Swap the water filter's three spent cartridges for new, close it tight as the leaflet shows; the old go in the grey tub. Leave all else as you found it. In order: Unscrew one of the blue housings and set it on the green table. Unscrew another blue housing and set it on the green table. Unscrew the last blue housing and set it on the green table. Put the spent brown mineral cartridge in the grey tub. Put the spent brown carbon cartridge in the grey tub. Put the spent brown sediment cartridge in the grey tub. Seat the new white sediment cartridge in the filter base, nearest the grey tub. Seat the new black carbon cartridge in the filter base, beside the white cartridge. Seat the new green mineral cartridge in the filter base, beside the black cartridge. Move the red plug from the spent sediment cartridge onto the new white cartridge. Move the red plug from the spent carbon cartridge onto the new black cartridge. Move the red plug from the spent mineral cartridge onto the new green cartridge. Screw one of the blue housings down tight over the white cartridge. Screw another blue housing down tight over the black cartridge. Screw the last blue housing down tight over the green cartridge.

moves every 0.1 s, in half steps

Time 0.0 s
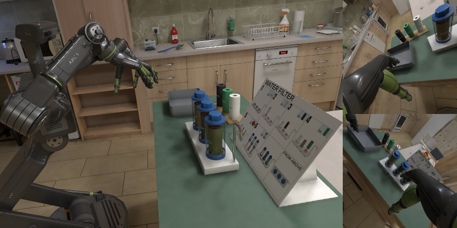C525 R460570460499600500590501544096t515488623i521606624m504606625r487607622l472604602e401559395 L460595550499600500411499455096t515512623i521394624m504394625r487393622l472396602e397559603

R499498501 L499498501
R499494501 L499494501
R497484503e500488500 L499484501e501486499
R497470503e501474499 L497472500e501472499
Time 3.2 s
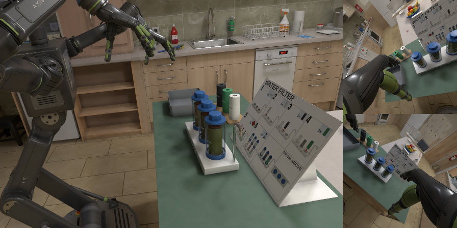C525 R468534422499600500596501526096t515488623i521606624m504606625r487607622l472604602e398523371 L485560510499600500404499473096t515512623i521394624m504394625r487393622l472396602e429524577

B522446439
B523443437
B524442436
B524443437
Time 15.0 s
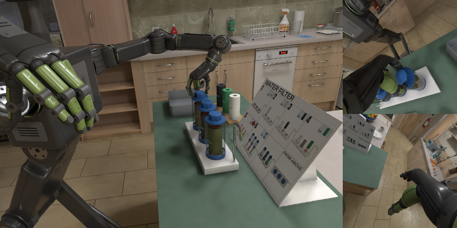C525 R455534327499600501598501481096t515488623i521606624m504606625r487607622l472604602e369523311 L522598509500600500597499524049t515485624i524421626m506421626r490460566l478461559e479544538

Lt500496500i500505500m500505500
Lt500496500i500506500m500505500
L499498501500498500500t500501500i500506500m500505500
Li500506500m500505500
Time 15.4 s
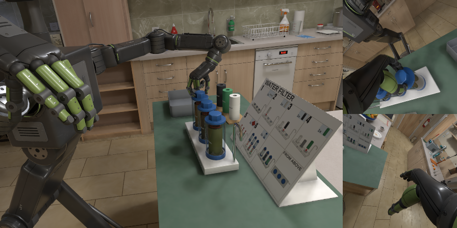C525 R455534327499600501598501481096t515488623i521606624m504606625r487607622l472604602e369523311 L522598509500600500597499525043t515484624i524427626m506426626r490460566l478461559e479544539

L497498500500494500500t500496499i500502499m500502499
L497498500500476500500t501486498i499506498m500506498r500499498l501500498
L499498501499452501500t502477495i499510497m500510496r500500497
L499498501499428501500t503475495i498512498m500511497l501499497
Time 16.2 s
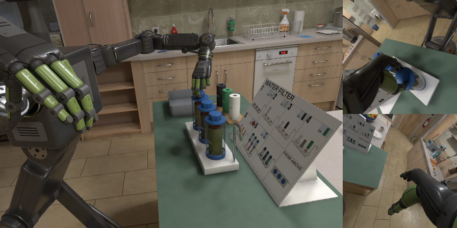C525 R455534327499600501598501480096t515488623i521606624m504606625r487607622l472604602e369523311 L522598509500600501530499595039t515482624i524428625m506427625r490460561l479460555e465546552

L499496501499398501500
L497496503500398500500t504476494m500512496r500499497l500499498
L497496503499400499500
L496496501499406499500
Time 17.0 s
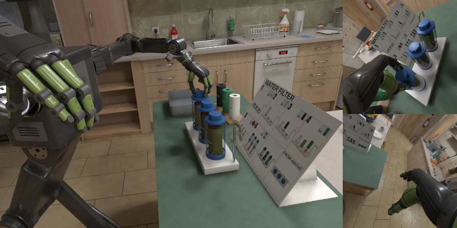C525 R455534327499600501598501480096t515488623i521606624m504606625r487607622l472604602e369523311 L522598509500600500411500546039t515481624i524428626m506427625r490458556l478458551e439549565

L496498501500416500500
L496498501500416500500
Re500500500 L496498501501410501500e544488484
L496498501501402501500
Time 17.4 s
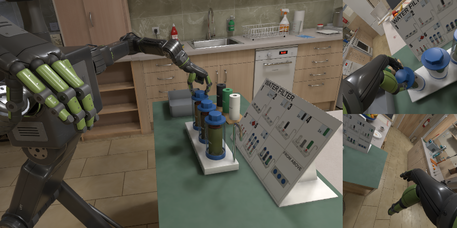C525 R455534328499600501598501480096t515488623i521606624m504606625r487607622l472604602e369523311 L522597509499600499402499481039t516480624i524427626m506426625r490457556l478458551e444548563

L496498501501398501500
L496498501501398501500
L494498503501398501500e586482447
L494500503503398503500
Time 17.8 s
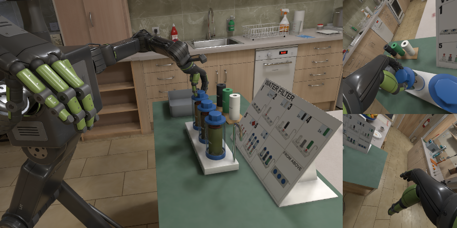C525 R455534327499600501598501481096t515488623i521606624m504606625r487607622l472604602e369523311 L522597509501600498443499418039t517481624i524427626m506427625r490457556l478458551e462544554

L496500501501398504500e573480440
L496500501501398504500e563458436
L496500501501398504500e552442436
L494500503500398503500e542440438
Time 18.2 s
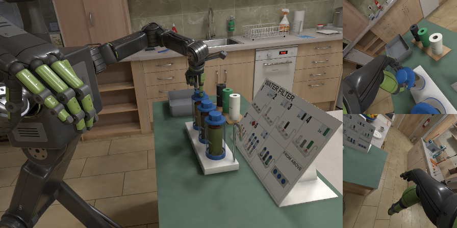C525 R455534327499600501598501481096t515488623i521606624m504606625r487607622l472604602e369523311 L522597509500600499506499400039t517481624i524428625m506428625r490457556l478458551e475536541

L496498501501412501500t500477494e528454452
L496498501501434501500
L496498501499462501500
L496500501499486501500
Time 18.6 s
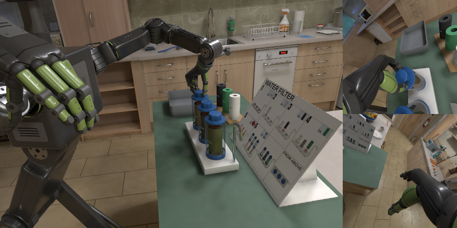C525 R455534327499600501598501480096t515488623i521606624m504606625r487607622l472604602e369523311 L522597509500600499555499417039t516482624i524428625m506428625r490457556l478458551e480531535

L496500501500498500500
hold
Lt500478495i498512497m500509497
L497498500t500490499i499505499m500504499
Lt500501500i500499500m500499500
L499498501500504500500t500503500i500497500m500497500
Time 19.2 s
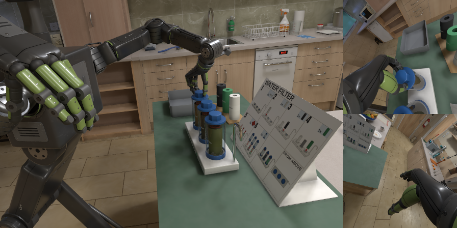C525 R455534327499600501598501481096t515488623i521606624m504606625r487607622l472604602e369523311 L522597509500600500556500417042t517484624i524427625m506427625r490457556l478458551e480531534

Lt500504500i500496500m500496500
L497498500500518500500t499509500i500489500m500489500r500501502l500501501
L497498500500540500500t499507500m500491500r500502506l501502505e490490510
L499498501501568499500t499503500i499493500r500502504l500501504
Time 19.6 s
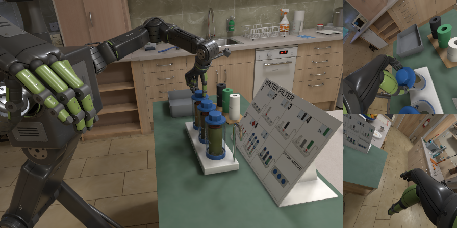C525 R455534327499600501598501480096t515488623i521606624m504606625r487607622l472604602e369523311 L522597509500600500536500407059t516492624i524417625m506417625r490459559l478460554e479530535

L499498504501588499500i499498500r500503505l500501503
L499498501501598499500r500502504l500500502e461496543
L497498500501602499500t500499500
L497500500501602499500r500500502
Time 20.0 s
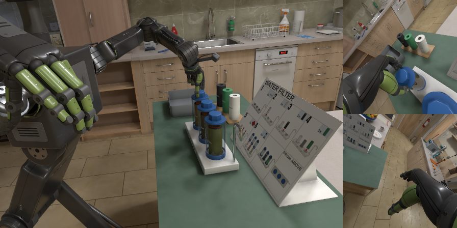C525 R455534327499600501598501481096t515488623i521606624m504606625r487607622l472604602e369523311 L522597509500600500463500407059t515490624i523416625m506416625r490461564l478460556e470530544

L497500500500602500500r500500502l500500502
L499498501500602500500
L500496500500602497500r500499501
L500498500500600497500r500499501l501500501
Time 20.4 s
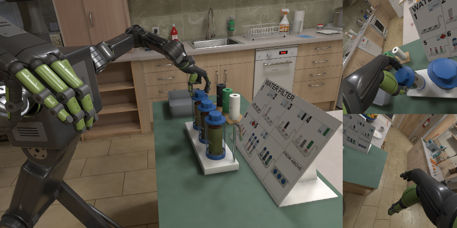C525 R455534328499600501598501481096t515488623i521606624m504606625r487607622l472604602e369523311 L522597509500600500408500460059t515490624i523416625m506416625r490460565l478460558e454538558

L499498501499598499500
L499498501499592499500
L501496501500586497500l500501501
L501498501499582499500
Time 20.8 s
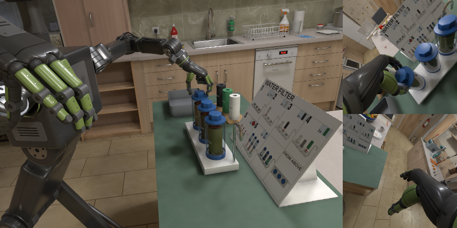C525 R455534328499600501598501480096t515488623i521606624m504606625r487607622l472604602e369523311 L522597509500600501404500528059t515490624i523416625m506416625r490460566l479461559e440547565

L501498501499578499500
L501498501500578500500
L500498500500580500500
L500498500500582500500
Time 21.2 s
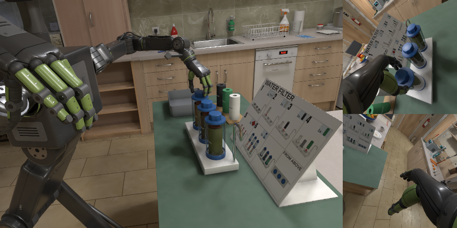C525 R455534328499600501598501481096t515488623i521606624m504606625r487607622l472604602e369523311 L521597509500600500436500577059t515490624i523416625m506416625r490460566l479461560e441547564

L499500501501586499500
L500498500501594499500
L500498500500600500500
L500498500500602500500
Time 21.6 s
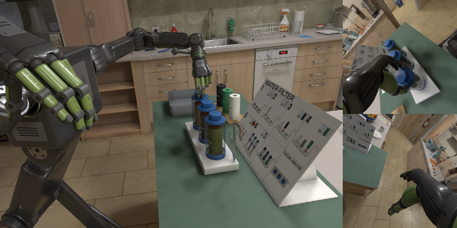C525 R455534328499600501598501481096t515488623i521606624m504606625r487607622l472604602e369523311 L521597509500600500493500600059t515490624i523416625m506416625r490460566l479461560e454543559

L499500499501602499500
L499500499501602499500
L499498501501604499500e573484437
L499500501503604500500
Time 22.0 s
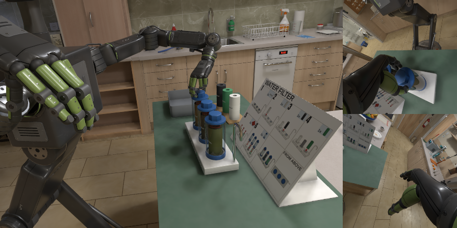C525 R455534328499600501598501480096t515488623i521606624m504606625r487607622l472604602e369523311 L522597509500600499572500569059t515490624i523416625m506416625r490460566l479461560e470540547

L499498501503598500500e554482440
L497500500503578500500
L499498501503554500500
L497498503503528500500
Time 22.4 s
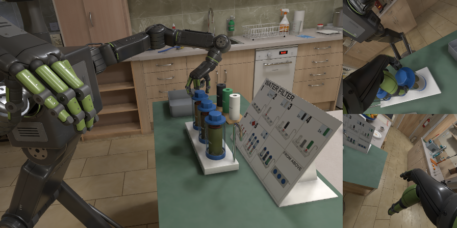C525 R455534327499600501598501480096t515488623i521606624m504606625r487607622l472604602e369523311 L522597509499600500597501524059t515490624i523416625m506416625r490460566l479461560e479538537

L497498503
hold
L499498501500500500500
hold
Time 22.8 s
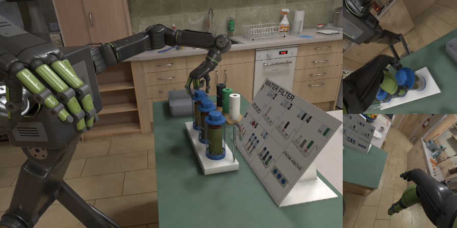C525 R455534327499600501598501481096t515488623i521606624m504606625r487607622l472604602e369523311 L522597509499600500597501523059t515490624i523416625m506416625r490460566l479461560e479538537

Lt500495500i500505500m500505500
hold
L499500501500498497500t499495500i500505500m500505500
Lt499496500i500505500m500505500
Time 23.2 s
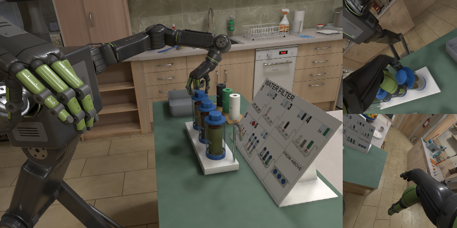C525 R455534327499600501598501480096t515488623i521606624m504606625r487607622l472604602e369523311 L522597509500600500597500524049t515485624i523421625m506422625r490460566l479461560e479538537

Lt500496500i500505500m500505500
L497498500500498500500t500496500i500505500m500505500
Lt500501500i500505500m500505500
Li500505500m500505500
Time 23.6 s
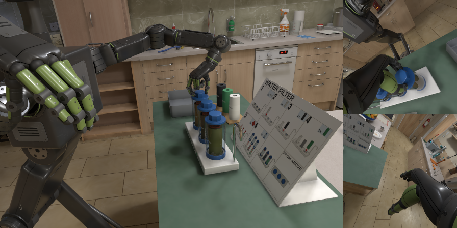C525 R455534327499600501598501481096t515488623i521606624m504606625r487607622l472604602e369523311 L522597509500600500597500524043t515484625i523427626m506426625r490460566l479461560e479538537

L499498501500494500500t500499500i500501500m500501500
L500498500500474500500t501490499i500502499m500502499r500500499l500500499
L500498500500450500500t501483498i500505499m500505498r500500497l501500497
L499498501499424501500t502481496i499508498m500508497e465502538
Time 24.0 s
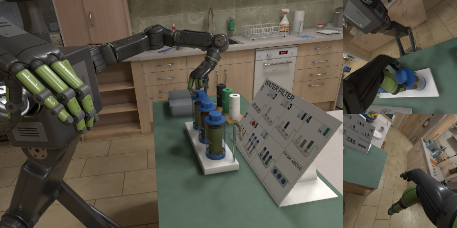C525 R455534327499600501598501481096t515488623i521606624m504606625r487607622l472604602e369523311 L522597509500600501587500550040t515482624i524427625m506427625r490460564l479461558e477539540

L499496501497406500500t502483497r500500497l501499497
L497496500499400499500t502482496i498510498m500510497r500500497l501499497
L497496500499398499500t502483497r500500497e427510563
L499496501497398500500r500500497l500500498
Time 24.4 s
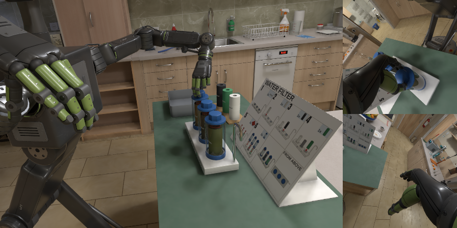C525 R455534328499600501598501481096t515488623i521606624m504606625r487607622l472604602e369523311 L522597509500600501529499596040t514481624i524427625m506427625r490460561l479460555e465540552

L499496501497398500500r500500497l500500498
L499496501499398499500
L499496501499400499500r500499498l500499498
L499496501497406500500
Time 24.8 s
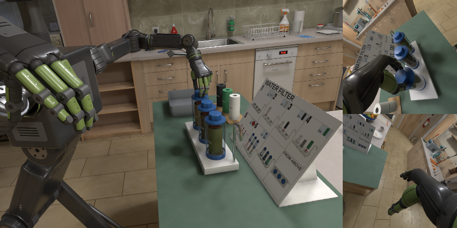C525 R455534327499600501598501480096t515488623i521606624m504606625r487607622l472604602e369523311 L522597509499600501455499589040t514481624i524427625m506426625r491460558l479460552e448545562

L499496501497412500500
L497496500500416500500t503483497i499511498r499499499l500499499
L497496500500416500500
L497496500500418500500
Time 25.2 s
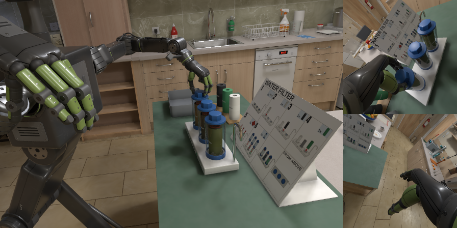C525 R455534328499600501598501480096t515488623i521606624m504606625r487607622l472604602e369523311 L522597509499600500410499544039t515481624i524427626m506426625r490459557l478458551e440548565

L497498500501418499500r500499499
L497498500501416499500
Re500500500 L497498500500408500500e545470483
L497498500501402501500
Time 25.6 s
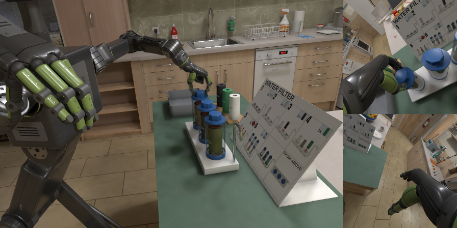C525 R455534328499600501598501480096t515488623i521606624m504606625r487607622l472604602e369523311 L522597509499600499401499489039t514481624i524427626m506426625r490458556l478458551e445545563

L497498503501398501500
L496498501501396501500
L496498501503398503500e587462440
L497498503503398503500
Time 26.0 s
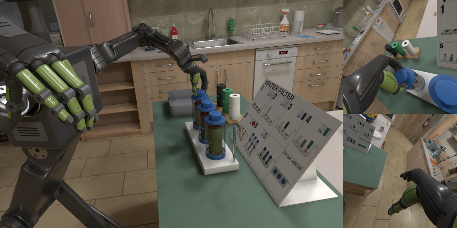C525 R455534327499600501598501480096t515488623i521606624m504606625r487607622l472604602e369523311 L522597509500600499437499423039t516481624i524427626m507427625r490458556l478458551e462537553

L497498503501398501500e570478437
L496498501500398503500
L496498501500398503500e549484445
L496500501500400503500e541474445
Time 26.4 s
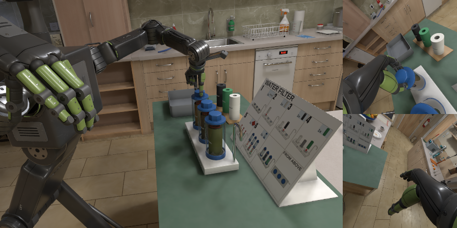C525 R455534327499600501598501481096t515488623i521606624m504606625r487607622l472604602e369523311 L522597509500600500518500402039t516482625i524428625m507427625r490458556l478458551e476533540

L496498501500416500500e527476459
L496498501500438500500
L497498503500464500500
hold
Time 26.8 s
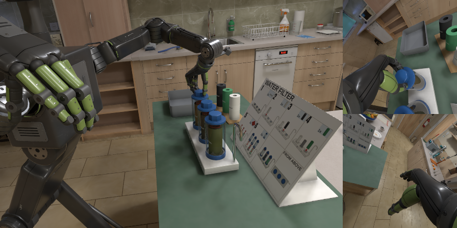C525 R455534327499600501598501480096t515488623i521606624m504606625r487607622l472604602e369523311 L522596509500600500555500417039t516482625i524428625m507428625r490458556l478458551e480530534

hold
Lt500484497i499508498m500507498r500499499
Lt500493499i499503499m500503499
Lt500501500i500499500m500499500r500501500
L499498501500506500500t500503500i500497500m500497500r500501500
L499498501500526500500t500504500i500495500m500495500
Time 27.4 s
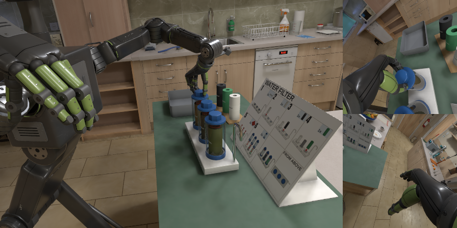C525 R455534327499600501598501481096t515488623i521606624m504606625r487607622l472604602e369523311 L522596510500600500553500416043t516485625i524427625m507426625r490458556l478458551e480530534

L499500501500548500500t499508500i500489500m500490500r500501502l500501503
L499500501499572499500t499506500i500491500r500501506e477488523
L499498501500592497500t499503500r500501505l500502506
L497498500501600499500
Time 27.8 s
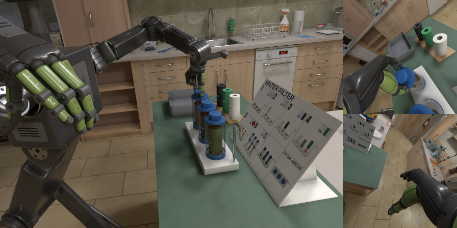C525 R455534327499600501598501481096t515488623i521606624m504606625r487607622l472604602e369523311 L522597510500600500504500400059t515491625i524417625m507417625r490460561l478460554e475529540

L497498500501602499500t500499500r500500502l500500503e449506554
L499498501500602500500r500500502l501500502
L497498500500602500500t500499500r500500502e427540568
L497500500501602499500r500500502
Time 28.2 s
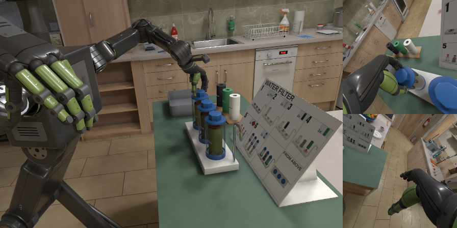C525 R455534327499600501598501480096t515488623i521606624m504606625r487607622l472604602e369523311 L522597509499600500433499426059t515490625i524416625m507417625r490460563l479461558e462533553

L499498501500600497500r500500502l500500501
L499496501499598499500r500500502
L499498501499598499500
L500498500499592499500
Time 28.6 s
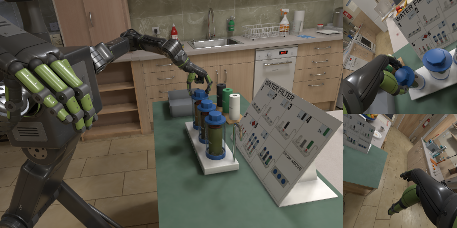C525 R455534328499600501598501481096t515488623i521606624m504606625r487607622l472604602e369523311 L522597509499600501400499492058t515490625i524416625m507417625r490460565l479461559e444544563

L501498501499584499500
L501498501499580499500
L501498501499580499500
L500498500499582499500
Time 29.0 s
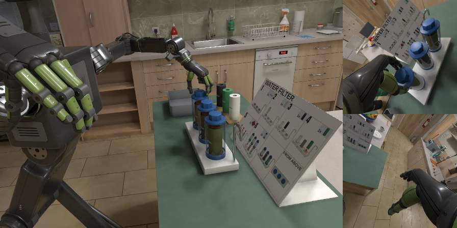C525 R455534328499600501598501480096t515488623i521606624m504606625r487607622l472604602e369523311 L522597509499600500415499552058t515490625i524416625m507417625r490460566l479461559e439548565

L500498500501582499500
L500498503501584499500
L500498500501590499500
L499500499501596499500
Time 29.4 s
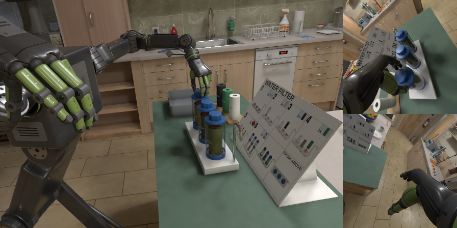C525 R455534328499600501598501481096t515488623i521606624m504606625r487607622l472604602e369523311 L522597510500600501463499593058t515490625i524416625m507417625r490460566l479461559e447544562

L500498500500600500500
L500498500500602500500
L499500499501604499500
L499500499501604499500e578484439
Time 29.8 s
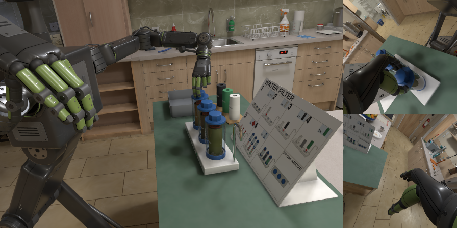C525 R455534328499600501598501481096t515488623i521606624m504606625r487607622l472604602e369523311 L522597509500600500529500596058t515490625i524416625m507417625r490460566l479461559e464541552

L499500501503602500500
L499498501503602500500e559482438
L497498500503590500500
L499498501503570500500
